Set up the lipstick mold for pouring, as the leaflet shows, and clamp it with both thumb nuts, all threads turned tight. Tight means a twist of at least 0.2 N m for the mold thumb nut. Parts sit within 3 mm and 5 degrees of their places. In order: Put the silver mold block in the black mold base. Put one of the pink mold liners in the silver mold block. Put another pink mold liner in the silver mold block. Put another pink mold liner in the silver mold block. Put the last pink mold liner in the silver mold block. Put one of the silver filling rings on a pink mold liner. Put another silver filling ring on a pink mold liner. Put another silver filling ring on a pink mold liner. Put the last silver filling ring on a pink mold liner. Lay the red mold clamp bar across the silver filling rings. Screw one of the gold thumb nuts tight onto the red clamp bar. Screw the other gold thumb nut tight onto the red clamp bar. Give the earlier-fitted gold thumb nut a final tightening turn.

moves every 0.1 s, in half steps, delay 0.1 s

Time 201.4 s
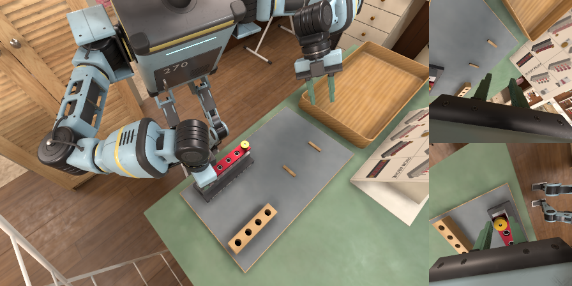C558 R485651309500600501442500582035e410612313 L572624359528581449587456478038e604597446

R500500500500390500500
R500500500500390500500
R500500500500388500500
R500500500500388500500
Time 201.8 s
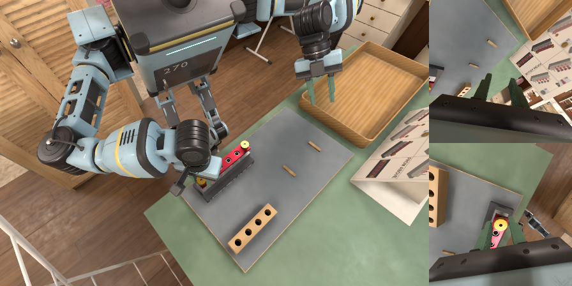C558 R485651309500600501400500505034e410611313 L572624359528581449587456478038e604597446

R500500500500390500500e498490499
R500500500500390500500
R498500499500390500500
R498500499500388500500
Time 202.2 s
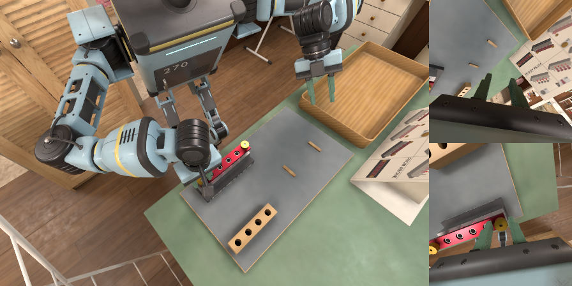C558 R485651309500600500422500437034e409610313 L572624359528581449587456478038e604597446

R500500500500388500500
R500500500500388500500
R500500500502386501500
R501500498502388501500
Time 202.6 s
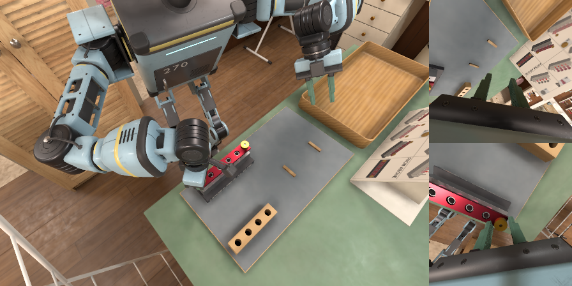C558 R485651309500600500494500400034e409609313 L572624359528581449587456478038e604597446

R500500500500390500500
R500500500500390500500
R500500500500388500500e498490499
R500500500500388500500
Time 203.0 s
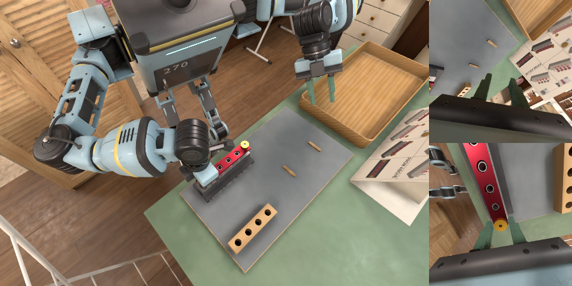C558 R485651309500600500570500429034e409609313 L572624359528581449587456478038e604597446

R500500500500390500500
R500500500502390501500
R500500500502406501500
R500500500500430500466
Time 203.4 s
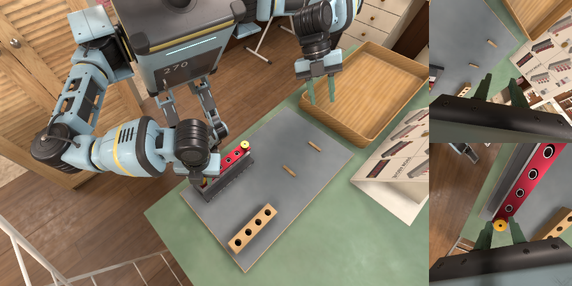C558 R485651309501600500600499503034e409608313 L572624359528581449587456478038e604597446

R500500500500488500500
R500500500500544500500
R500500500500584500500
R500500500500602500500
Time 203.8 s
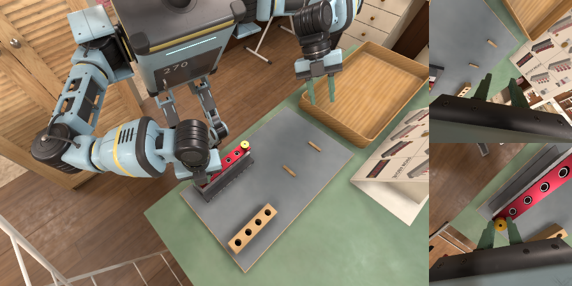C558 R485651309501600500599499517026e409608313 L572624359528581449587456478038e604597446

R500500500498610499500
R502500501498612499500e500496500
R502500501500612500500
R502500501500612500500
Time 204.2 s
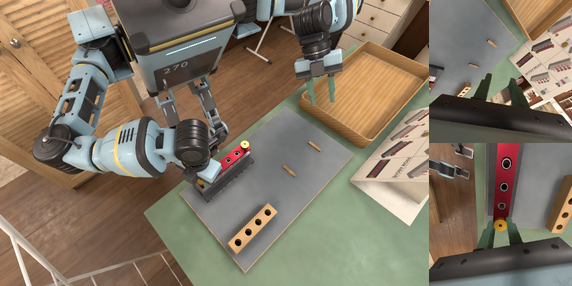C558 R485651309500600500581500441026e409609313 L572624359528581449587456478038e604597446

R500500500500612500500
R500500500500612500500
R502500501498610499500
R502500501498612499500
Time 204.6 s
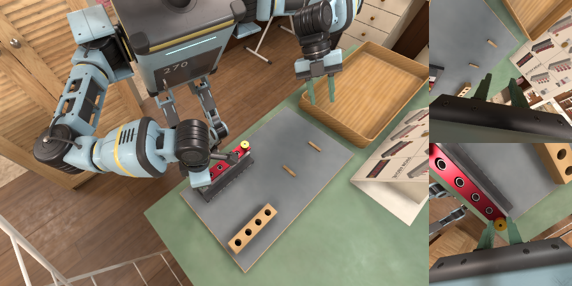C558 R485651309500600500501500400026e409610313 L572624359528581449587456478038e604597446

R502500501498612499500e498496499
R502500501498612499500
R500500500498610499500
R500500500500610500500
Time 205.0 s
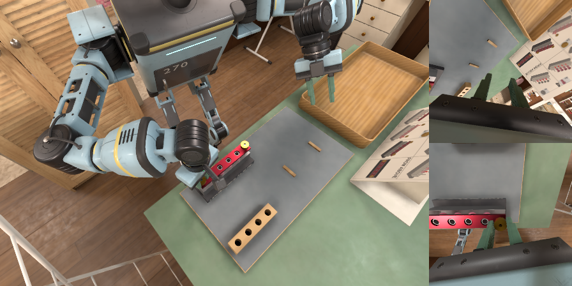C558 R485651309500600500433500425026e409610313 L572624359528581449587456478038e604597446

R502500501500612500500
R502500501500612500500
R502500501500612500500
R502500501500612500500
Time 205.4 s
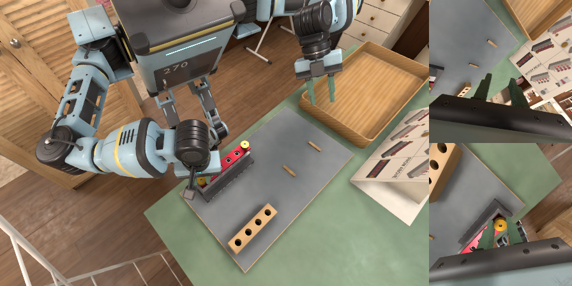C558 R485651309500600500400500499026e409611313 L572624359528581449587456478038e604597446

R500500500500612500500e500498500
R500500500498608499500
R502500501498594499500
R502500501500576500500
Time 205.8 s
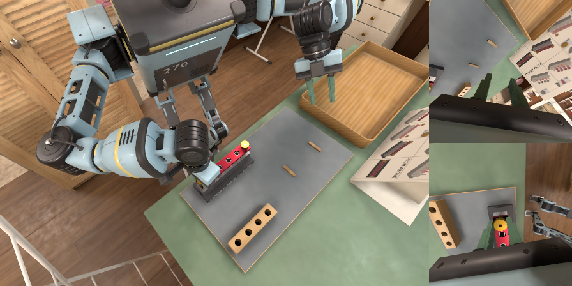C558 R485651309500600500431500572026e409611313 L572624359528581449587456478038e604597446

R502500501500544500500
R502500501500516500500
hold
hold
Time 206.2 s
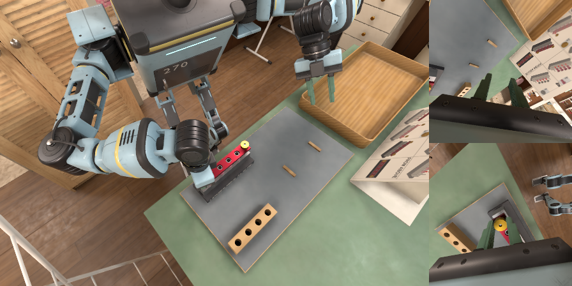C558 R485651309500600500462500592026e410612313 L572624359528581449587456478038e604597446

hold
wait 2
R500500500500486500510
R500500500500468500508
R500500500500434500500
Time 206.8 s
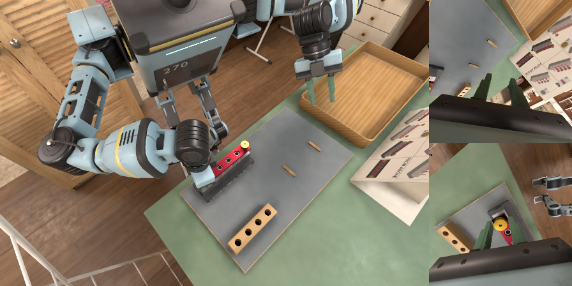C558 R485651309500600500456500590035e410612313 L572624359528581449587456478038e604597446

R500500500500404500500
R500500500500392500500
R500500500500390500500
R500500500500388500500
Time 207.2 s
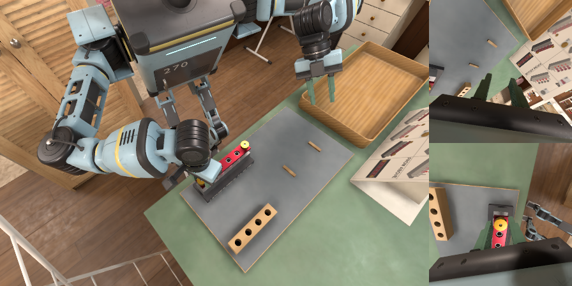C558 R485651309500600500409500541034e410611313 L572624359528581449587456478038e604597446

R500500500500388500500
R500500500500388500500
R500500500500388500500e498490499
R500500500500390500500
